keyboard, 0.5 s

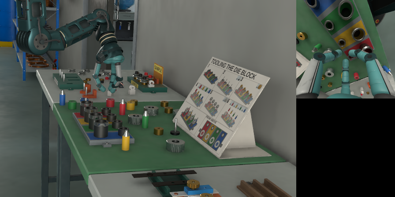R -117 361 1657, 0 100 0, -71 0 71, 22, tips 0 -20 152, 16 9 152, -16 9 152. Base. Camera 1296, 1 23 97, 100 -6 0

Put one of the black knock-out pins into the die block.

> a35 f12 w56 q19
